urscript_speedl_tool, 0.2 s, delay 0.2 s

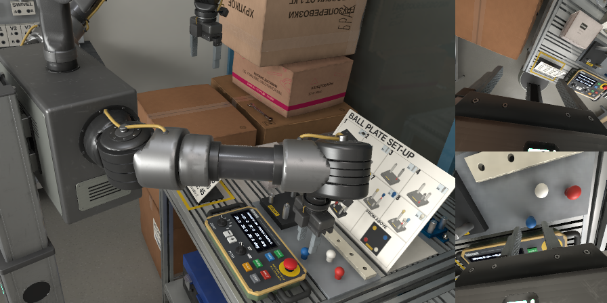R 259 796 840, 0 100 1, 44 1 -90, 42. L -44 485 1323, 0 100 0, 61 0 -79, 110. Base. Camera 862, 3 53 85, 100 -6 0

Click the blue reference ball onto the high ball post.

speedl(in_tool([0.000, 0.000, 0.026, 0.00, 0.00, 0.00]), a=5) # right
rq_move(158) # right
speedl(in_tool([0.000, 0.000, 0.000, 0.00, 0.00, 0.00]), a=5) # left
rq_move(0) # left
set_base([0.000, 0.000, 0.00])
